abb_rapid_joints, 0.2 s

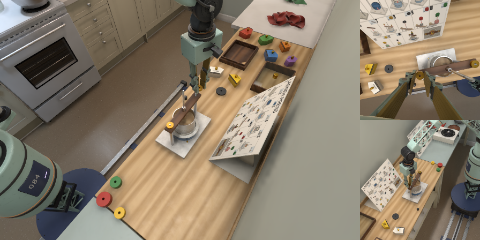R joints -26 43 86 0 49 -104, 817 382 1036, 2 1 -100, -77 -64 -2, 28. Torso joints 161. Base. Camera 788 -196 1626, -6 55 -83, 100 6 -3
MoveAbsJ [-25.9,42.7,86.4,-0.3,49.5,-103.6], vmax, fine, tool0;
g_MoveTo 28.3;
Set_torso [160.7];
Set_base [0.0,0.0,0.0];

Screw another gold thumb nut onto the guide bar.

MoveAbsJ [-25.8,42.2,87.7,0.0,49.9,-104.5], vmax, fine, tool0;
g_MoveTo 18.9;
Set_base [-0.1,0.0,0.0];
